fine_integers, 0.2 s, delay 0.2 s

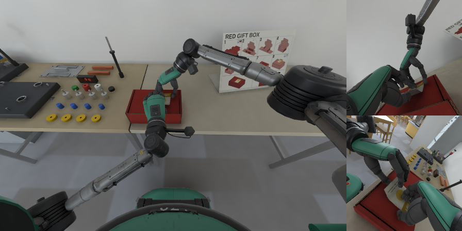R 545 27 894, -8 -2 -100, -9 100 -1, 30, tips 14 23 124, 21 69 125, 4 69 124, -12 71 121, -27 73 110. L 487 53 916, 77 2 -63, -62 -15 -77, 21, tips 15 -28 125, 21 -64 126, 4 -64 126, -13 -64 121, -28 -66 110. Base. Head 0 45. Camera 137 0 1277, 61 0 -80, 0 -100 0
54453,2691,89426,1413,-30599,210,3045,1445,2317,12429,2126,6856,12507,426,6868,12415,-1225,7114,12144,-2748,7263,10965,48671,5257,91599,-18431,15618,-8484,2101,1495,-2781,12518,2083,-6398,12557,450,-6366,12566,-1267,-6437,12145,-2785,-6638,10951,0,0,0,10,7850

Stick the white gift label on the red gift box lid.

54470,2460,88575,1400,-30569,385,3370,1458,2292,12432,2126,7152,12506,330,7170,12605,-1222,7120,12140,-2753,7278,10965,48768,5256,91607,-18763,15805,-8189,2505,1491,-2566,12378,2083,-6748,12557,350,-6816,12566,-1267,-6787,12145,-2785,-6988,10951,3,4,0,6,7848
